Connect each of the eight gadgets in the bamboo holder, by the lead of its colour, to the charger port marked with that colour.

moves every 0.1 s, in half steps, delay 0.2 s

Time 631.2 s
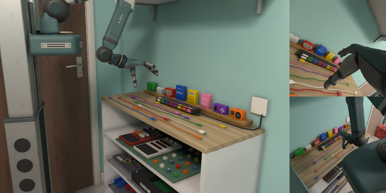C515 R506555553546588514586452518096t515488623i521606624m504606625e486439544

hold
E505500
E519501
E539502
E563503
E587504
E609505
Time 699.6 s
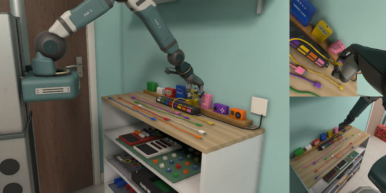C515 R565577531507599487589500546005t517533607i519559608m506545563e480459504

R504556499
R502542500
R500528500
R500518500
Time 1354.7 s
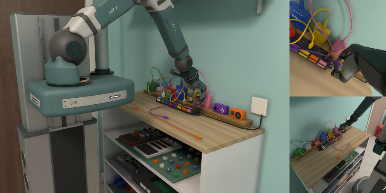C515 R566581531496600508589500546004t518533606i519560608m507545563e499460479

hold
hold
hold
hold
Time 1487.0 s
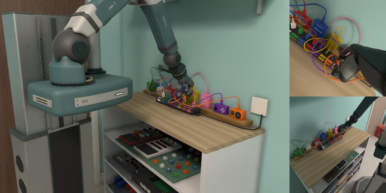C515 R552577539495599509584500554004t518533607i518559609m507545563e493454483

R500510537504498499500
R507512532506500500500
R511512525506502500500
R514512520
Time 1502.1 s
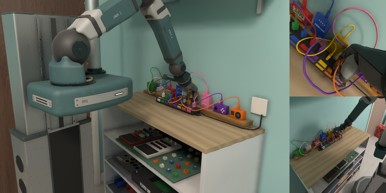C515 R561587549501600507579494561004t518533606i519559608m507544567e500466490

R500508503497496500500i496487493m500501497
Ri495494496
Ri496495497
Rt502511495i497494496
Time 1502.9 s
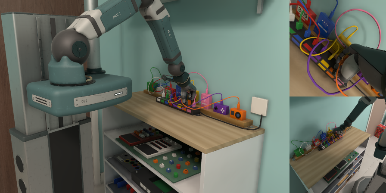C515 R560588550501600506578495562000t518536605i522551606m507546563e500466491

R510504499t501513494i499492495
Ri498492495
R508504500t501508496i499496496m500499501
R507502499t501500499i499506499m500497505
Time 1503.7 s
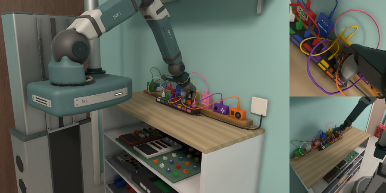C515 R560588551501600506578495562001t517534606i520556606m507543567e500466491

R510504499t500499500i496511502m499500506
R510504499t500501500i496509502m499500507
R506500500t500501500i498503501m499501506
R503498503i498501500m500500502
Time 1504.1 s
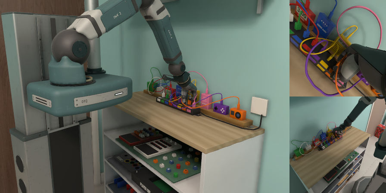C515 R562588550501600506578495562013t517528606i517569608m506543573e501467491

Ri499499500
R501500501i499498500m501500499
R503500500i499497499m500500499
R501500499i499496499
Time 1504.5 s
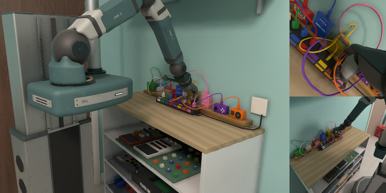C515 R562588550502600506578495562013t518529606i517570608m506543576e501467491

Rm500501499
R501500499i499497499
hold
Ri499498500
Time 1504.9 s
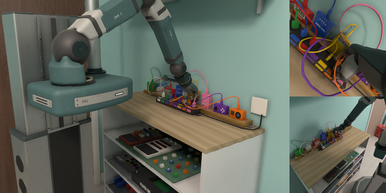C515 R562588550502600506578495562011t518529606i517566608m506544574e501467491

Ri500499500
hold
hold
Rm500499500
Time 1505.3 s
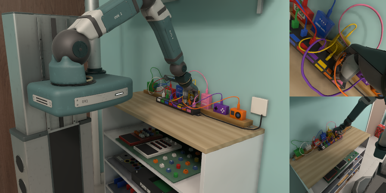C515 R562588550502600506578495562010t518529606i518565608m506544574e501467491

hold
hold
R499500499501502499500t500505500i501495500
R499500499503504500500
R499500499503504503500
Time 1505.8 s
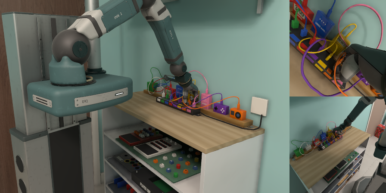C515 R562588550502600506578495562009t518530607i518564608m506543574e501467491

R497500500503504503500t500499499i500499499
R497500500503506503500t500501498i500497498m500500498
R497500497503506503500m500500497
R497498497503506503500m500500497
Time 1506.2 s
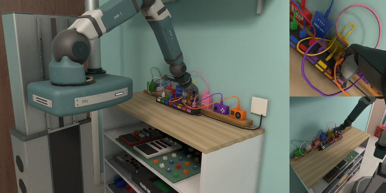C515 R562588550500600509581495559006t517531606i518561607m506543574e501467491

R499498499503506503500t500502499i500498500m500500497
R499498499504504501500m500500497
R499500499504504501500
R499500499m500501498
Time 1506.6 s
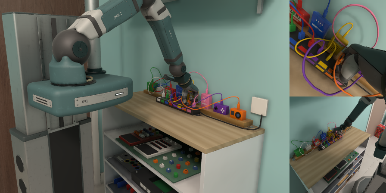C515 R561588550499599511583495556005t517532606i518561607m506543570e501467491

hold
hold
hold
hold
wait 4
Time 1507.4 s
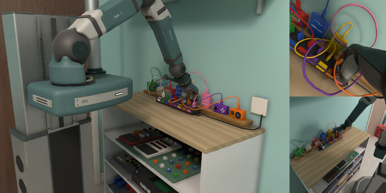C515 R561588550499599512584495555005t517532606i518561608m506544568e501467490

R497500500503504503500
R497500500506508503500
R497500500507508504500
R500500500507508504500
R500500500507508504500
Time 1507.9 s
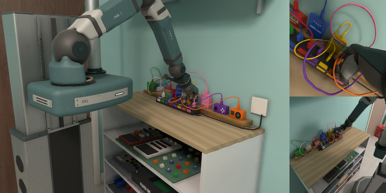C515 R561588550497599515586495551005t517532606i518560608m506544568e501466490

R499500499507508504500
hold
R499500499501502501500
hold
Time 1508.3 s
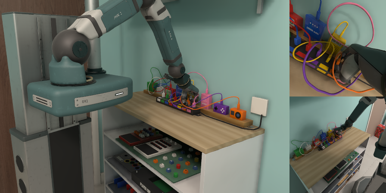C515 R561588550496598519589495546005t517532606i518560608m506544568e501466490

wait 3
R499502499t500502499i500497499
hold
hold
Rm500500499
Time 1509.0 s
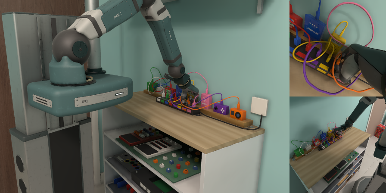C515 R561588550496598519589495546004t517533606i518560607m506544568e501467490

Rt501503499i501496498m500500498
Ri501495498m500500497
Rt501504499m500500497
Ri501494498
Rt501505498m500501498
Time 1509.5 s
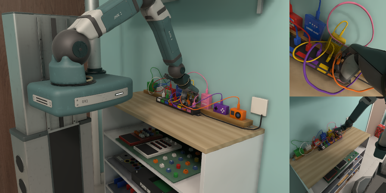C515 R561588550496598519589495546004t518533606i518560607m507544565e501467490

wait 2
R499502499503502500500
R499502499504504501500
hold
R499502499501502501500
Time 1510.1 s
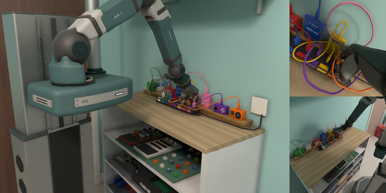C515 R561588550496598521589494545005t518533606i518560608m506545563e501467490

R500502497
hold
R500502497
R501504496
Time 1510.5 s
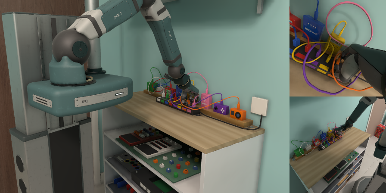C515 R561588550495598521590495543005t518533606i518560608m506545563e501467490

hold
hold
hold
R499502499500500500500
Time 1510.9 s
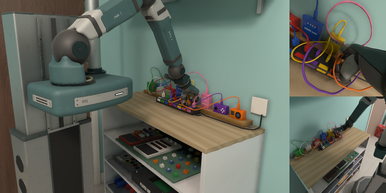C515 R561588550496598521590495543005t518533606i518560607m506545563e501467490

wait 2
R499502496499498499500t500507497i501492497
R499504496500498497500t500508496i501491496
R500504497500498497500
R500506497500498497500
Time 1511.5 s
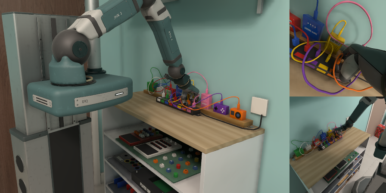C515 R561588549496598521590494544004t518533606i518560608m506545563e501467490

hold
hold
hold
hold
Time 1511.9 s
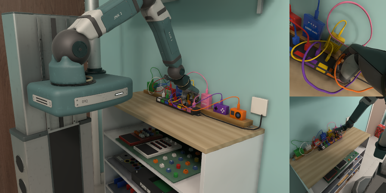C515 R561589549498598521589492545004t518534606i518560607m506545563e501467490

hold
R499504499496496499500
R499504499494492497500
R499504499493492496500
R499504499494492497500
R499504499496494499500
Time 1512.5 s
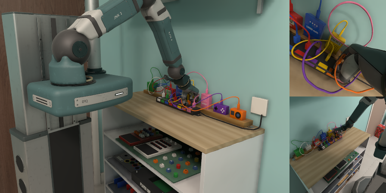C515 R561589549499598519587492548004t518534605i518560607m506545563e501467490

hold
hold
hold
hold
